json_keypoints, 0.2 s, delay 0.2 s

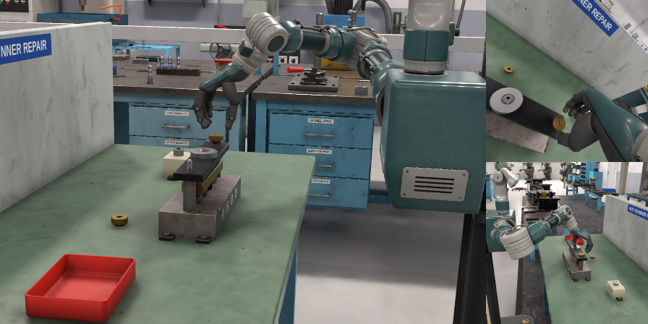R 460 -241 172, -1 2 -100, 100 -9 -1, 38, tips 15 20 124, 21 73 125, 4 73 125, -13 74 122, -28 76 109. Base. Camera 172 1201 450, 15 -96 -24, -99 -16 2
{"arm": {"points": [461.4, -242.7, 292.0, 431.3, -237.9, 172.4, 489.0, -243.4, 171.7], "thumb": [14.7, 20.3, 124.2], "index": [21.2, 73.2, 125.4], "middle": [4.3, 73.2, 125.3], "ring": [-12.6, 73.7, 121.7], "little": [-28.0, 76.0, 109.4]}, "base": [0.0, 0.0, 0.000]}

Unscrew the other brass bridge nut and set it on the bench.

{"arm": {"points": [462.8, -243.3, 290.9, 444.5, -218.3, 171.4, 479.6, -264.4, 170.5], "thumb": [14.9, 20.5, 124.2], "index": [21.2, 72.8, 125.4], "middle": [4.3, 72.7, 125.3], "ring": [-12.6, 73.0, 121.6], "little": [-27.9, 75.7, 109.4]}}
